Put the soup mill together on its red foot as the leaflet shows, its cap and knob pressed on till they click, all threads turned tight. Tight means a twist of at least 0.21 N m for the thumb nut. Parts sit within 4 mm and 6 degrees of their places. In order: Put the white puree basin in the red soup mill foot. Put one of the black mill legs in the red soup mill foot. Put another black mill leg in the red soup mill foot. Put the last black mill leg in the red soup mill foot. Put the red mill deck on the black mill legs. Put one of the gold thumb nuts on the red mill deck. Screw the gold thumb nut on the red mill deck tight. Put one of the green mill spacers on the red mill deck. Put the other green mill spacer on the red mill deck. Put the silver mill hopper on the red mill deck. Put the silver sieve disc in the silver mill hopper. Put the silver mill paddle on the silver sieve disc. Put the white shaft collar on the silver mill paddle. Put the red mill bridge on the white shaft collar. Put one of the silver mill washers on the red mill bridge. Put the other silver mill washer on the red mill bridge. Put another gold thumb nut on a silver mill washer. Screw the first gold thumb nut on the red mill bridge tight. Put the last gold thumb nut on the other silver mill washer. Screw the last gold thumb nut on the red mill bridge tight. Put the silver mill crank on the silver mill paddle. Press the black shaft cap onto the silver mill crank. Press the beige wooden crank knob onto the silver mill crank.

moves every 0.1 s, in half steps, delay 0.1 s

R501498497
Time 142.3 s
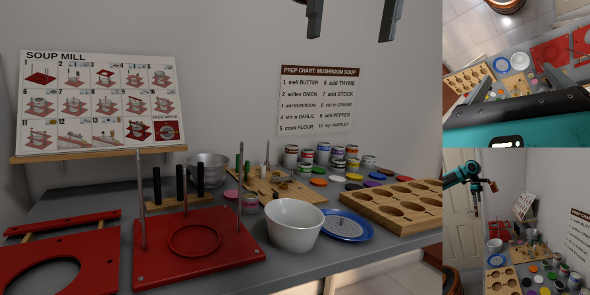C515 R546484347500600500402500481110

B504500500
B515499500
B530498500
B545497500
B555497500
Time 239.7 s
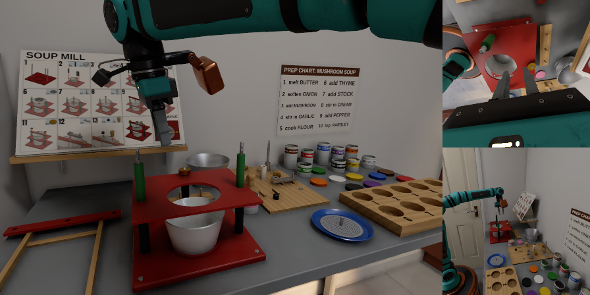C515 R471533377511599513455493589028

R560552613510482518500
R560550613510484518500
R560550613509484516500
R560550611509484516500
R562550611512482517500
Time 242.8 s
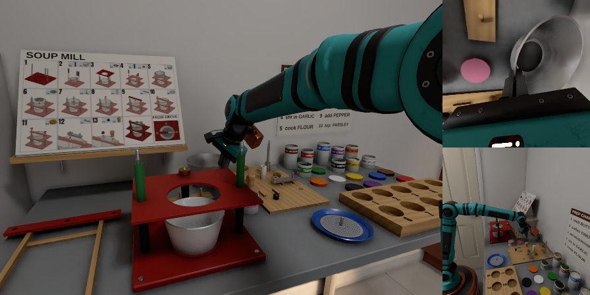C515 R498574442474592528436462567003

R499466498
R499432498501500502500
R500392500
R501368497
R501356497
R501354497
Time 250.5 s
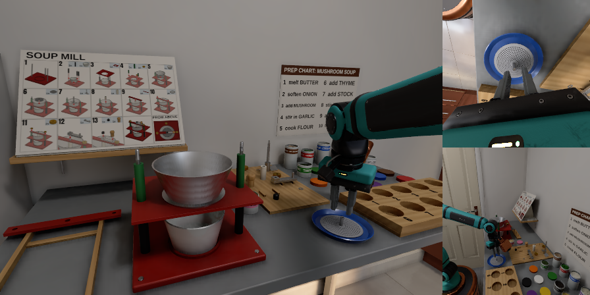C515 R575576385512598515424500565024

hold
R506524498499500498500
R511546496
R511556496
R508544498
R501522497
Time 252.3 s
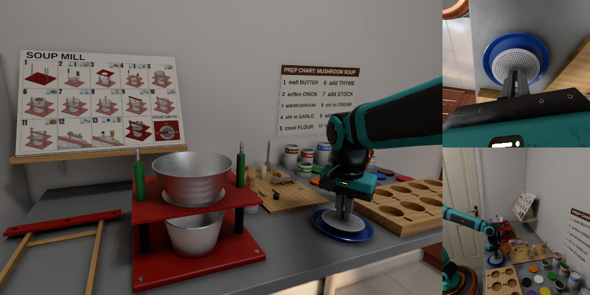C515 R576576385513598515424500565007

R500360500
R500358500
R499356498
R494358495
R475364493
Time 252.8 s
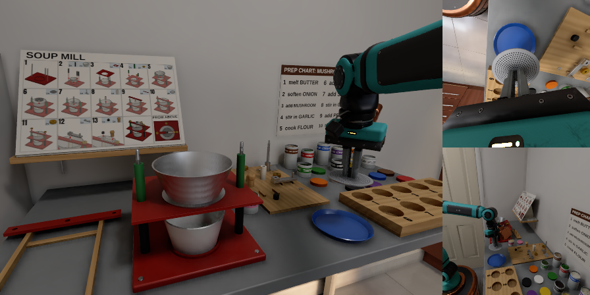C515 R576549385513598515424500565007

R450374488500498500500
R419400481
R394426476500496500500
R376454472500496500500
R365472471501496502500
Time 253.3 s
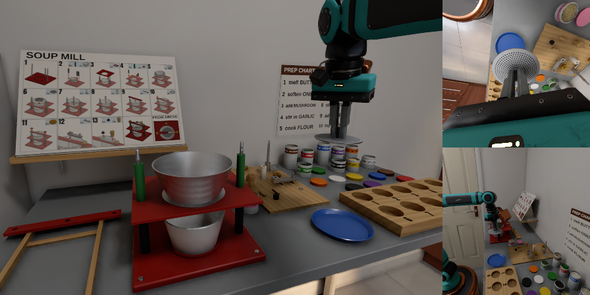C515 R559526381514598515423501564007

R363482469501496502500
R361484470501496502500
R360486468499494503500
R360486468
R360486468499496503500
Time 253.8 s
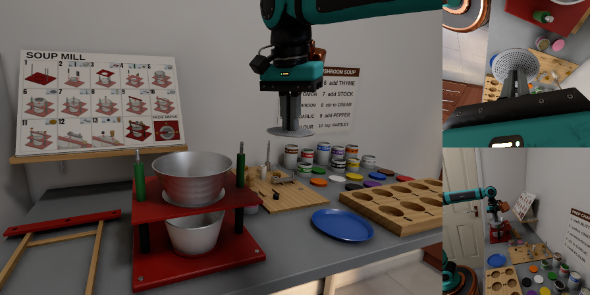C515 R533523376513598516421501562007

R361486470499496503500
R361488470501494502500
R363492469
R365510469500496500500
R373532470498496501500
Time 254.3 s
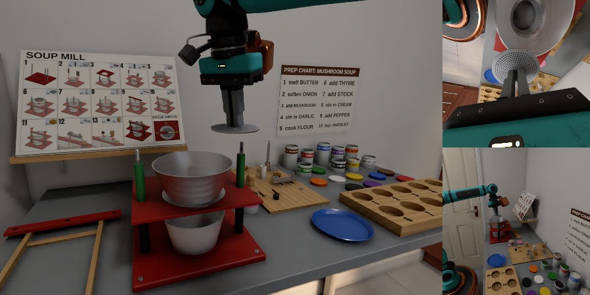C515 R503520369513598517419500559007

R399570477
R430602484499498503500
R464622490
R486626496
R497608497
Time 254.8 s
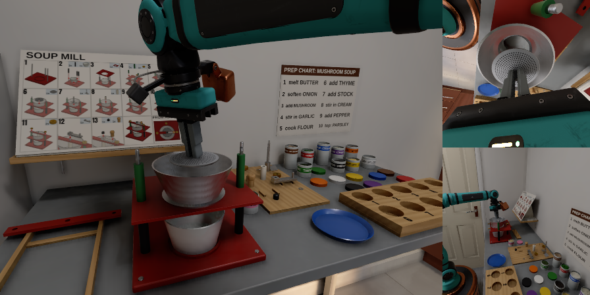C515 R485541365512598516418501558007

R501582497
R503546497
R503520497
hold
hold
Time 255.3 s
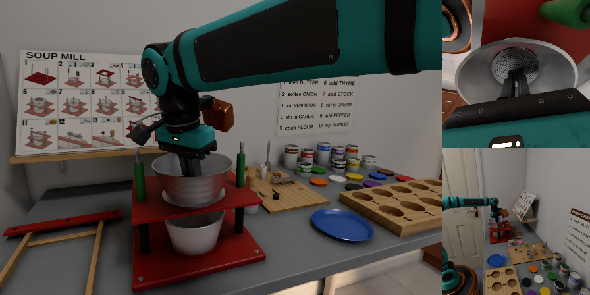C515 R485552365512598516418500558007

hold
R502514499
R499528498
R499534498
R499524498
R501510497
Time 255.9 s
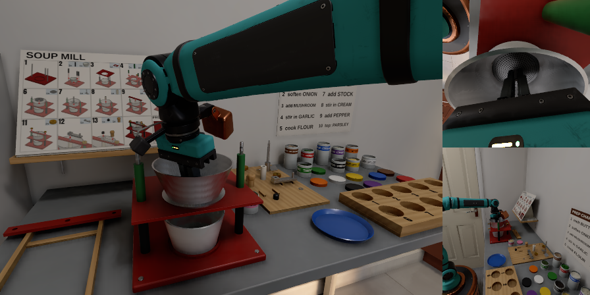C515 R485557365512598516418501558007

hold
hold
hold
R502500499500498500513
hold
hold
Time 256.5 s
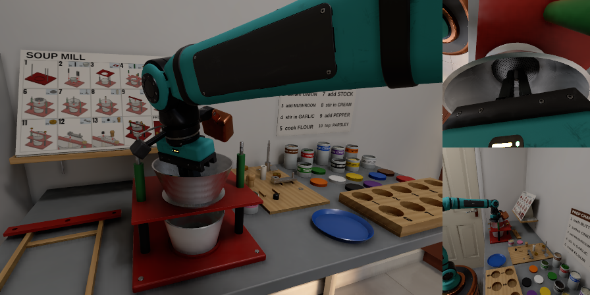C515 R485558365512598516418500557020

hold
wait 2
R501466497
R502432499
R504394501500502500500
R509378510
